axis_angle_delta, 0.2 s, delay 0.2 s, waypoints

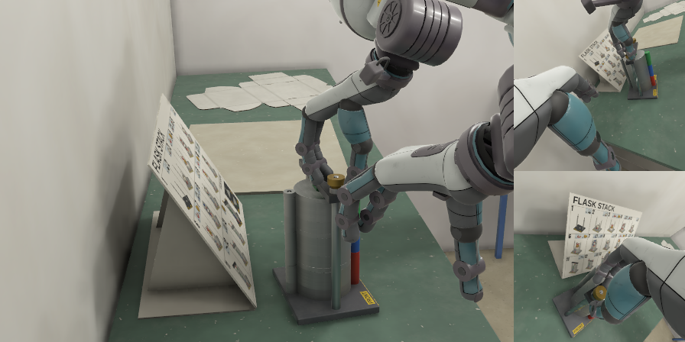R 592 220 243, -1 -1 -100, 68 -73 0, 33, tips 21 32 153, 34 84 154, 9 85 154. L 551 502 261, 3 -23 -97, -66 73 -19, 119, tips 22 14 152, 30 -130 154, 6 -130 154. Base. Camera 734 1163 620, -3 -93 -36, -100 4 -4

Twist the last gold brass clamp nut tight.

right position: 0.0 -0.1 0.1; rotation: 0.01 0.00 1.00 39.8; gripper: 3.2; thumb: 0.0 -0.1 0.0; index: 0.0 -0.1 0.0; middle: 0.0 0.0 0.0
left position: 0.0 -0.1 0.0; rotation: 0.76 0.19 0.63 0.4
base: 0.0 0.0 0.0
